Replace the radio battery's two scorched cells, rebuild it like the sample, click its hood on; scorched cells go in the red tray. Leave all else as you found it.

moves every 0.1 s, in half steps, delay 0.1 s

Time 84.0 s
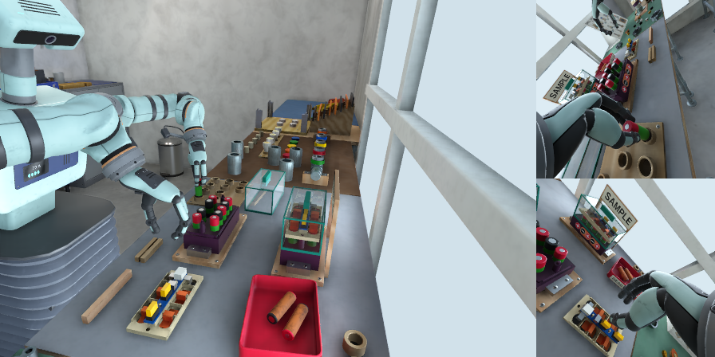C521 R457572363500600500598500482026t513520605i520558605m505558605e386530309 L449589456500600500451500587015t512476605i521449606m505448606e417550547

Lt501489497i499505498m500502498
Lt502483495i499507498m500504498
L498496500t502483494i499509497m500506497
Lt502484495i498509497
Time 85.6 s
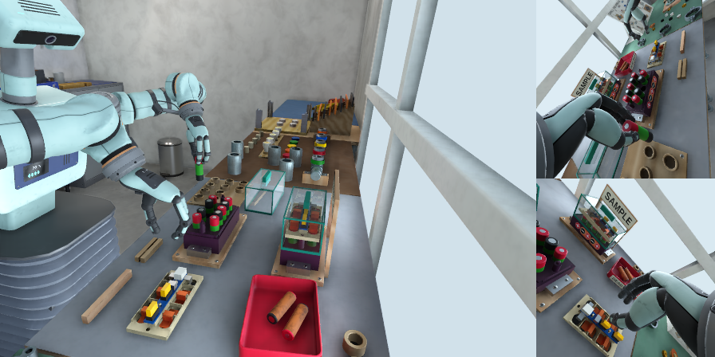C521 R457572363500600500598500482026t513520605i520558605m505558605e386530309 L453568446499600500431499572013t512474604i520449606m505448605e426539537

L514476445500464498500
L516482445500466498500
L515488443500466498500
L515494443500464500500
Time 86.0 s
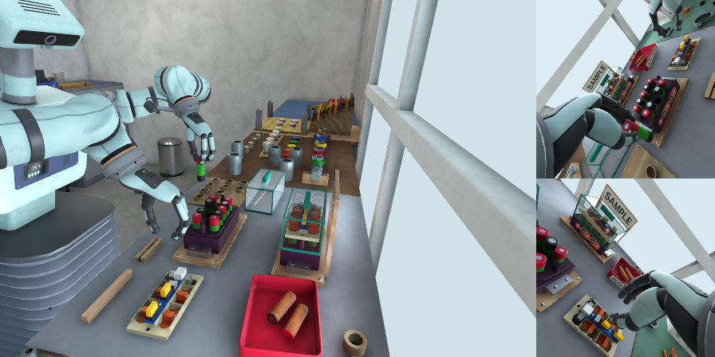C521 R457572363500600500598500482026t513520605i520558605m505558605e386530309 L457564432500600501413499549013t512474604i520449606m505448605e437531517

L517498441498464500500
L516502439498466499500
L516504439500468498500
L514506447500476498500
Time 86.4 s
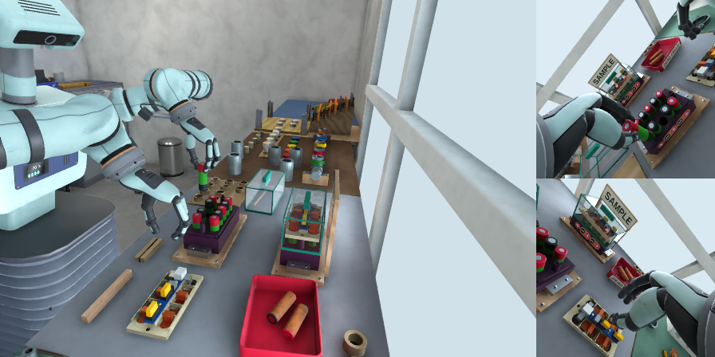C521 R457572363500600500598500482026t513520605i520558605m505558605e386530309 L461565420499600500404499527013t512474604i520449606m505448605e440527504

L511508458498486499500
L506506474
L503504487
L500500498500500500500t503485496i498510497m500506498
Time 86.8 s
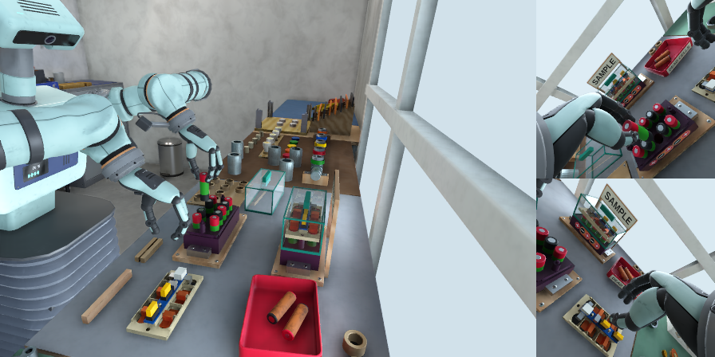C521 R457572363500600500598500482026t513520605i520558605m505558605e386530309 L464567411500600500402500518013t512474604i520449606m505448605e441525491

hold
hold
L498498500
hold
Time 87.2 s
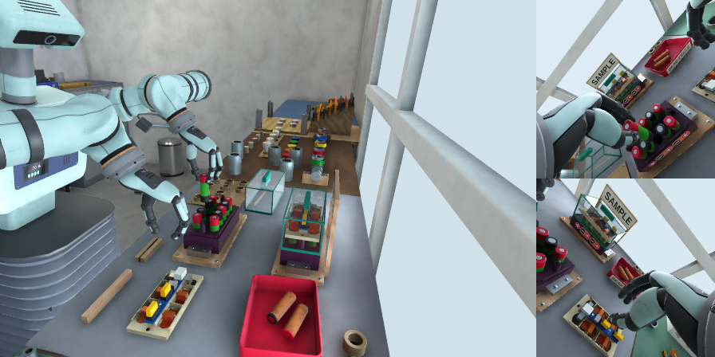C521 R457572363500600500598500482026t513520605i520558605m505558605e386530309 L464567411500600500402500518013t513474605i520449606m506448605e442526491

hold
R500506492t500498500i500503500m500503500 L497508505495500497500e506522507
R499520480t500492500i500508500m500508500 L497520507491500496500
R501536471t500487500i500513500m500513500 L497532507
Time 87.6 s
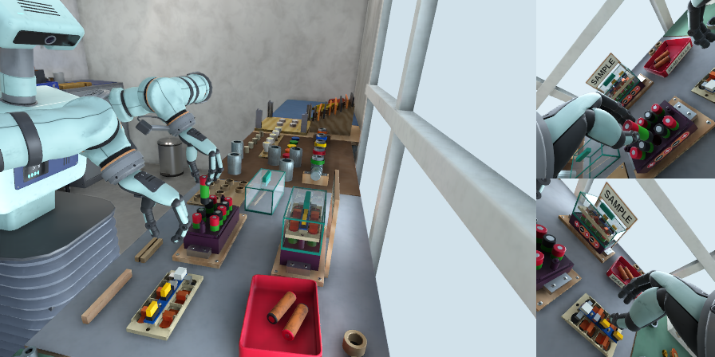C521 R457574362500600500598500482029t513519605i520560605m505560605e386531309 L464569411501600498402501518013t513474605i520449606m506448605e442527491

R501548469t500483500i500517500m500517500 L497538505
R500552473t500482500i500516500m500518500 L498532500
R500552484t500482499i500515500m500518500 L498522500
R498546492t500487498i499510499m500513499 L497522503
